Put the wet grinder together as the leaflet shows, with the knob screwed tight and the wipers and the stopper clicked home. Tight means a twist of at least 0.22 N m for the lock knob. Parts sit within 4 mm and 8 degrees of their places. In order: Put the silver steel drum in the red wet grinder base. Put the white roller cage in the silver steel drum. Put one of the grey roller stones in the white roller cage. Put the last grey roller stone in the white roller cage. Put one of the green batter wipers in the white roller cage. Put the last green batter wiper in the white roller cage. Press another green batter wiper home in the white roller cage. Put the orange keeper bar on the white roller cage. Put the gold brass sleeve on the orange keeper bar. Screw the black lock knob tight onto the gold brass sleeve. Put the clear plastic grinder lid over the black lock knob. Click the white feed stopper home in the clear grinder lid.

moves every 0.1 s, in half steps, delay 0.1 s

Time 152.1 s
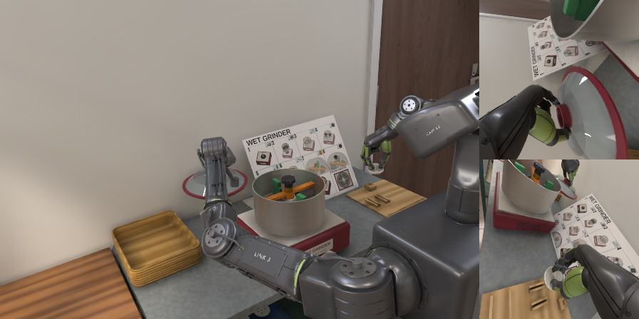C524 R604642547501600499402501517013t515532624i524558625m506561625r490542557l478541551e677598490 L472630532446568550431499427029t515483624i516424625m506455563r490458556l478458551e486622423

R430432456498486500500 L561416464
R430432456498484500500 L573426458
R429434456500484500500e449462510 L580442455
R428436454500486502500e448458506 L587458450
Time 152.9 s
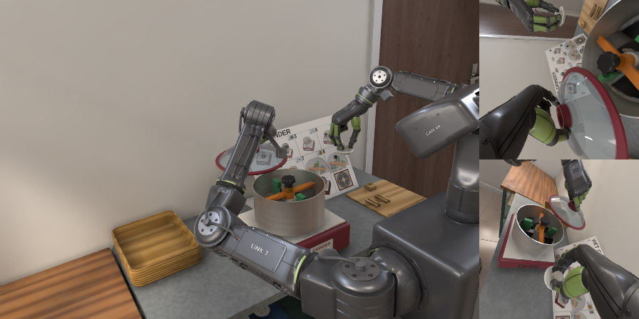C524 R574614530500600498400500498013t515532624i524559625m506561625r490543556l478542551e658584494 L504607514446568550432499427029t515483624i516424625m506455563r490458556l478458551e483615421

R482486487 L586528452
R489492492 L574532458
R495496495 L554528469
L533524479
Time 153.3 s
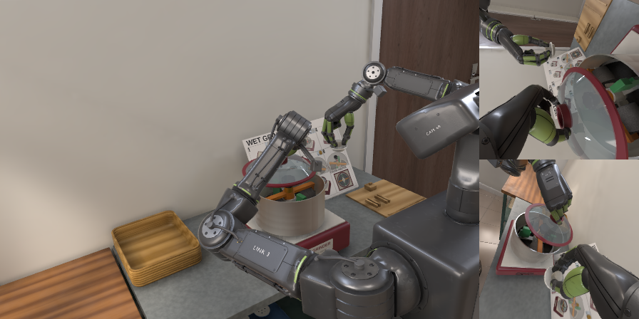C524 R569611527500600498400500497013t515532624i524559625m506561625r490543556l478542551e654582494 L523613504446568550432499427029t515483624i516424625m506455563r490458556l478458551e485619423

L516516487
L507510493
L502504498
L500500498500502500500
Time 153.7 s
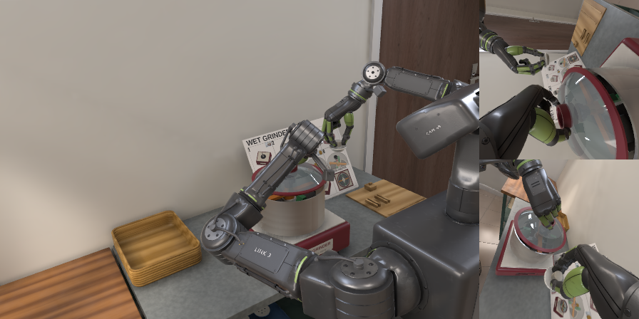C524 R569611527500600498400500497013t515532624i524559625m506561625r490543556l478542551e654582494 L528617501446568550432499427029t515483624i516424625m506455563r490458556l478458551e486621423

hold
hold
hold
L496500499
L494504499
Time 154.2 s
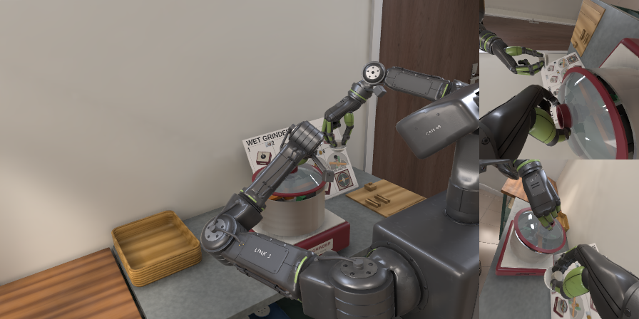C524 R569611527500600498400500497013t515532624i524559625m506561625r490543556l478542551e654582494 L528617502446568550431499428029t515483624i516424625m506455563r490458556l478458551e486622423

L496508499
Rt500512497 L498510498
L500510498
L499512496
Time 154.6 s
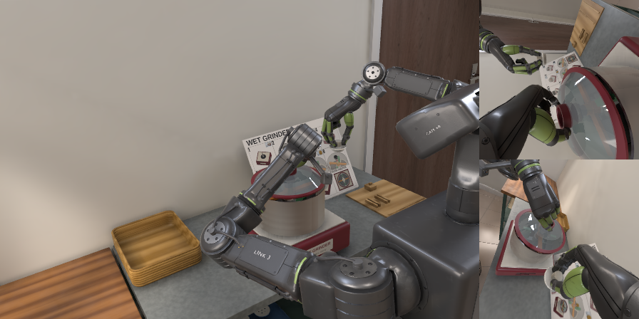C524 R569611527500600498400500497013t515532624i524558625m506561625r490543556l478542551e654582494 L527619502447568550431499428029t515483624i516424625m506455563r490458556l478458551e485623422

L499512496
L499508496
L500502498
hold
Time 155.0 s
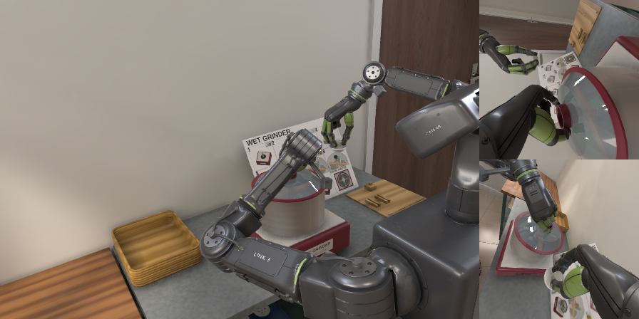C524 R569611527500600498400500497013t515531625i524558625m506561625r490543556l478542551e654582494 L527622502447568550431499428029t515483624i516424625m506455563r490458556l478458551e485625421

hold
Lt501491499i501509499
R497496496 Lt501500500i501500500
R495486495 L499496496t500502500i500498500
R491476491 L499492496t500504500i500496500
R473476480500502498500 L499480496t500508500i500493500m500501503r500501502l500501501
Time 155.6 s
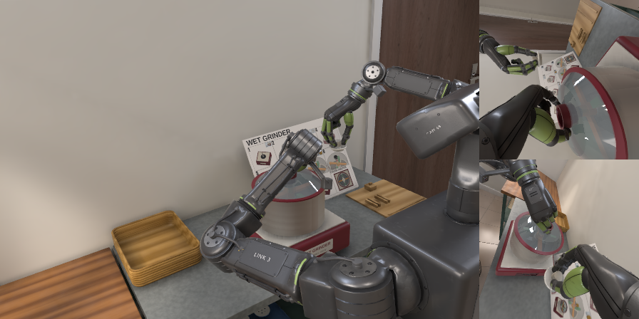C524 R569610527500600498400500497013t515531625i524558625m506561625r490543556l478542551e654581494 L527622502446568550431499428032t515485624i516422625m506455563r490458556l478458551e485625422

R450480465500504498500e465476495 L497466496t500506500m500501507r500501506l501502505
R428484454502506498500e452470493 L488458490m500502507r500501505l500501504
R417490448502508498500e442472493 L478458477500504500500i499499500m500500506l501502504
R413496445500508498500e436476492 L457464460498510498500m500500504r500500502l500501504
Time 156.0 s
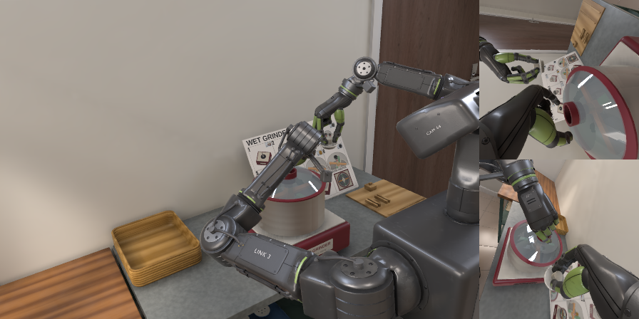C524 R559606521501600498400501500013t515531625i524558625m506561625r490543556l478542551e647576493 L527616501446568550431499428041t515492624i516415625m506457569r490459561l478460554e485621422

R413500445500508498500e434478490 L439470445495516497500m500500503r500500502l501501504
R415502446500510498500e431480488 L427478436495520497500m500500502r500500502
R422504451500508498500e433484486 L425488435495520497500t500499500r500500502
R437506459500506498500e441490487 L425496437495520495500r500500502l500500501
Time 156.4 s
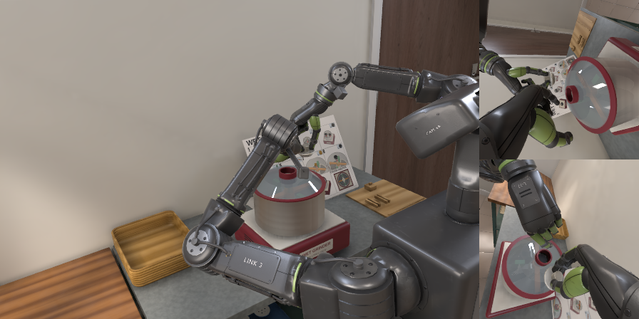C524 R540606509503600497400503506013t515531625i524558625m506561625r490543556l478542551e632571490 L515610491453570554423499436041t515492624i515415625m506457573r490459563l479461559e476621411

R453506469e456496489 L430498440495518495500r500500502
R470506478 L441502448495514497500
R484506488 L455504460496510499500
R495504497 L472502474
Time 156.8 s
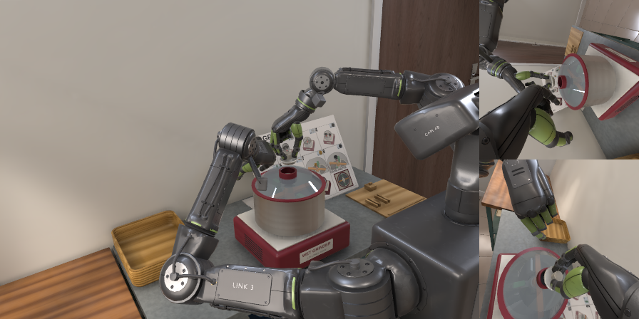C524 R528608502505600497401505509013t515531625i524558625m506561625r490543556l478542551e622570488 L499610478464573557415500447041t515491624i515415625m506457574r490459565l479461560e468624395

R502504500 L483502482
R504504499 L492502489
R504504499 L497502494
R504502499
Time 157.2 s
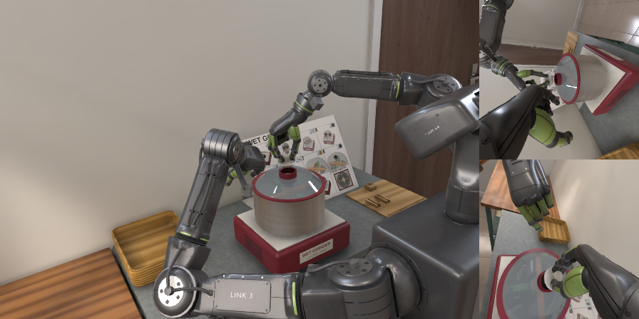C524 R527609502504600497401505509013t515531625i524558625m506561625r490543556l478542551e622570488 L494611474465574557414499449041t515491624i515415625m506457574r490459566l479461560e467626389

R504502499
hold
L504498499
hold
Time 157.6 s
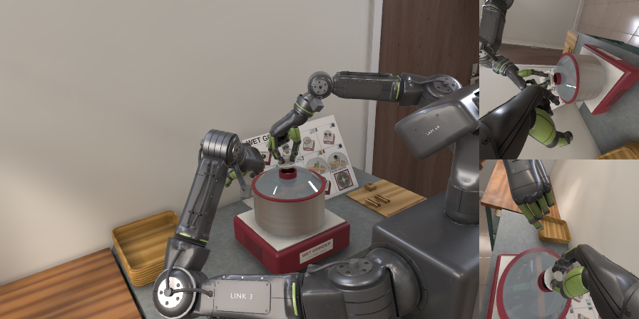C524 R527610502504600497401505509013t515531625i524558625m506561625r490543556l478542551e622571488 L494612474465574557414499448041t515491624i515415625m506457574r490459566l479461560e467626389

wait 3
R506498499 L504498501
L506498501
hold
hold
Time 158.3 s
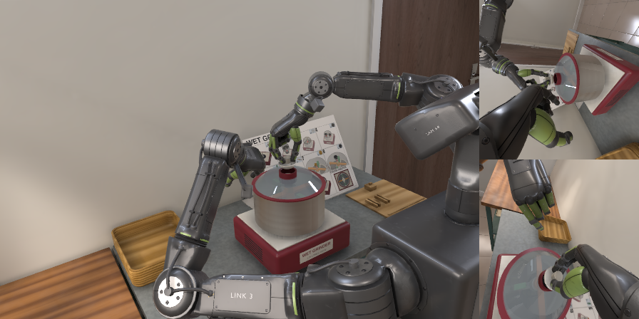C524 R527610502504600497400504509013t515531625i524558625m506561625r490543556l478542551e622571488 L494612474465574557414499448041t515491624i515415625m506457574r490459566l479461560e467626389

hold
R504502501502500500500t501513496
R504506501504500497500
R504508499504500497500
R502510498
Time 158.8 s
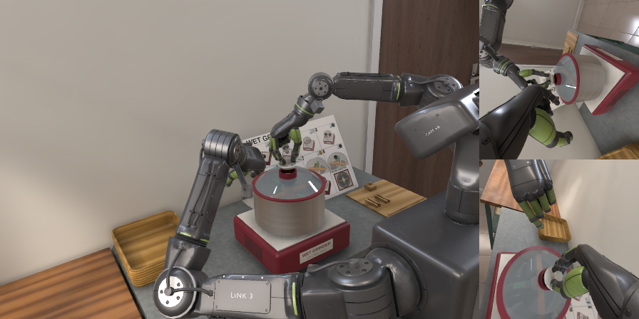C524 R527612503505600499401506509013t515532625i524558625m506561625r490543556l478542551e622570488 L494612474465574557414499448041t515491624i515415625m506457574r490459566l479461560e467626389

R502512500
R504516499
R504514499
R504510499
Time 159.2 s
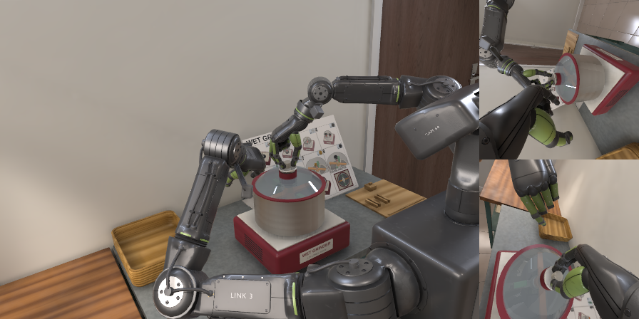C524 R527615502506600499401506509013t515532625i524558625m506561625r490543556l478542551e622571489 L494612474465574557414499448041t515491624i515415625m506457574r490459566l479461560e467626389

hold
hold
R502508500t502515495i499493497m499492497
R502514500t502517495m499491497
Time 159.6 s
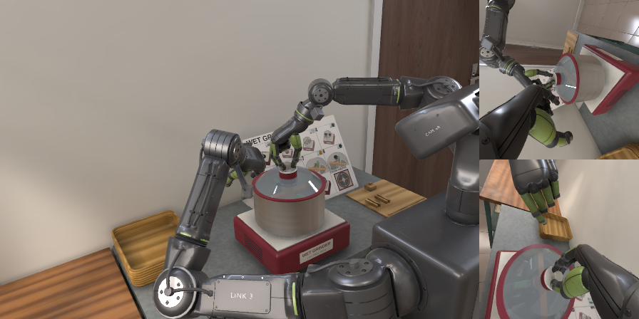C524 R527616503505600499401505509013t515531625i524558625m506561625r490543556l478542551e623572489 L494612474465574557414499448041t515491624i515415625m506457574r490459566l479461560e467626389

R504522499t502519494
R504528499m500493497e500502502
R504534499i498493498m500492497
R504536499
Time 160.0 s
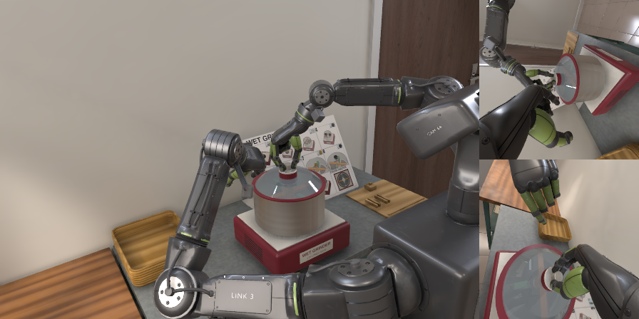C524 R527616502504600500401504509012t515531625i524557624m506560625r490543556l478542551e623572490 L495612474465574557414499448041t515491624i515415625m506457574r490459566l479461560e467626389

hold
hold
R504524501
R504510501
R504500501 L500498502
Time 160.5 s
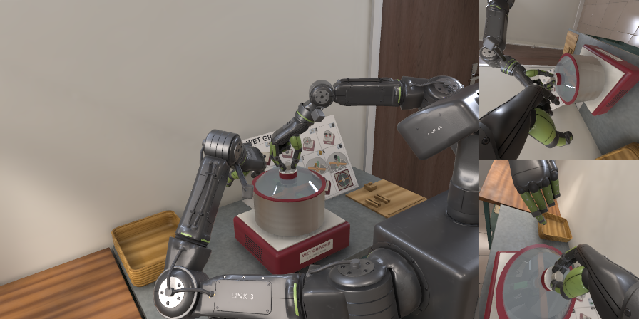C524 R527616502504600500401504509012t515531625i524557625m506560625r490543556l478542551e623572490 L494612474465574557414499448041t515491624i515415625m506457574r490459566l479461560e467626389

R504494499
R504492499
R504490497
hold
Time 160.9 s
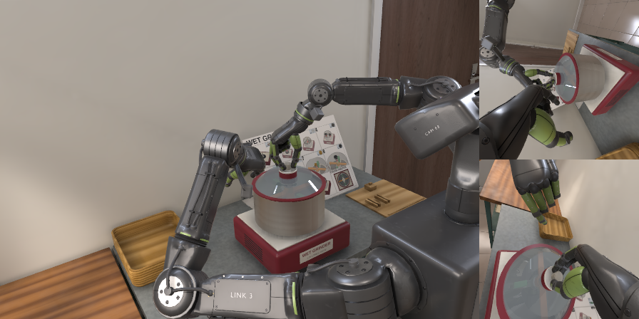C524 R527616503506600499401506509012t515531625i524557625m506560625r490543556l478542551e623572489 L494612474465574557414499448041t515491624i515415625m506457574r490459566l479461560e467626389

hold
hold
hold
hold
R502502500t500509498i499496499m500495498
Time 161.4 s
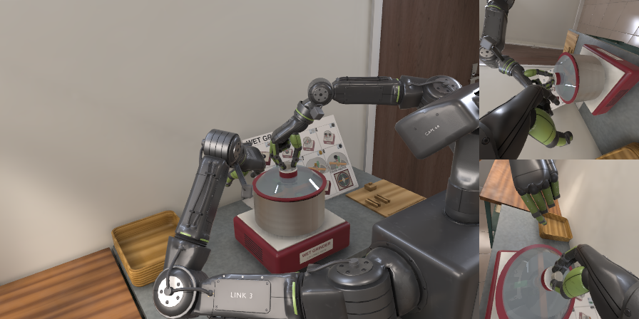C524 R527615502506600499401506509012t515531625i524558625m506560625r490543556l478542551e623571489 L494612474465574557414499448041t515491624i515415625m506457574r490459566l479461560e467626389

R502504500t500499500i500499500m500499500
Rt500498500i500502500m500502500
R504494499t500497500i500505500m500505500
R504478499t500492500i501513500m500511500r500499502l500499501
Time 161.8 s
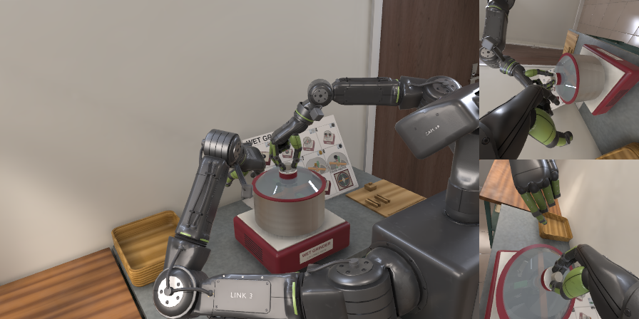C524 R527616503506600499401506509016t515529625i524559625m506561626r490543556l478542551e623572489 L494612474465574557414499448041t515491624i515415625m506457574r490459566l479461560e467626389

R504458499502500500500t500480499i500525499m500522499r500500504l500499504
R512440500508500501500t500477499i500526500m500524500r500499504l500499503e503474481
R525428502514498502500t500484499i499518500r500497504l501499505e515464477
R541434506524496500500r500497504
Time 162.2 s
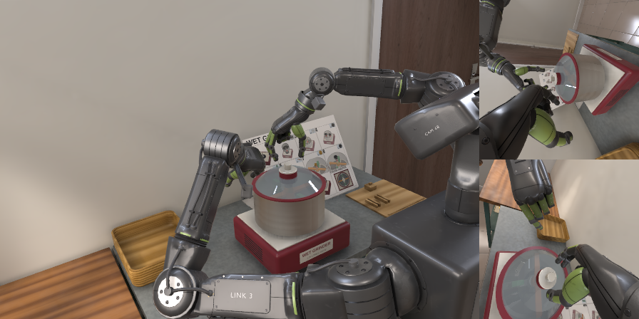C524 R529606503505600503401505509062t515508624i524586625m506585625r490542560l478540554e623568487 L494612474465574557414499448041t515491624i515415625m506457574r490459566l479461560e467626389

R556450510531494501500t500498500r500499505l501499504
R567468512535494501500
R571480515535494501500r500500502
R573490515535494501500r500500501l500500501e577488488
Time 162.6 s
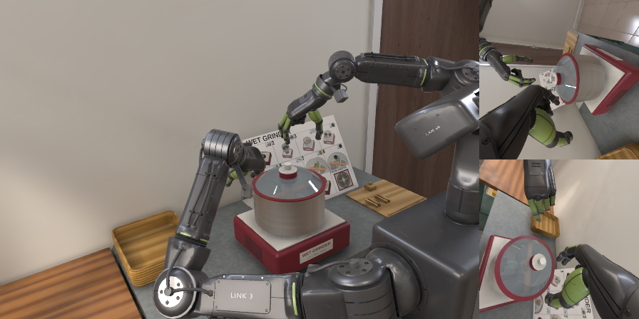C524 R541596506504596527400503506070t515504624i524589625m506589625r490540565l479539559e634562483 L494612474465574557414499448041t515491624i515415625m506457574r490459566l479461560e467626389

R573498515535494501500e579494486
R573504515535494501500e579502486
R571510515535494501500e579510488
R571516515535494501500e577518490
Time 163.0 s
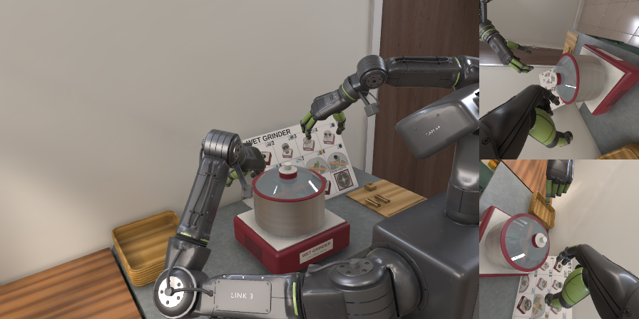C524 R557596511502586552400501502070t515504624i524589625m506589625r490540566l479539560e652561480 L494612474465574557414499448041t515491624i515415625m506457574r490459566l479461560e467626389

R571522513535494501500e576526492 L502498500
R565528512528494500500e569538500
R556530512520496499500e558552509
R540528510510498500500
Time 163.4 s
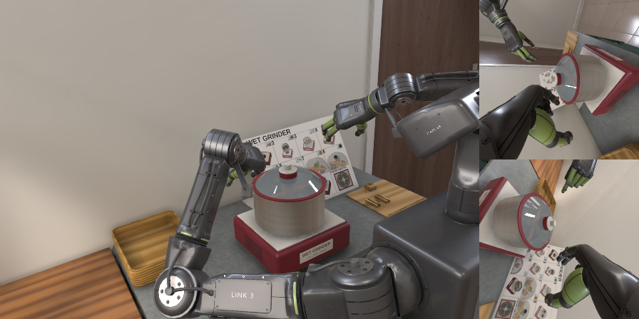C524 R571601514499571570400501498070t515504624i524589625m506589625r490540566l479539560e669567479 L494612474465574557414499448041t515491624i515415625m506457574r490459566l479461560e467626389

R523520505
R510512500
R504506497
R502502498
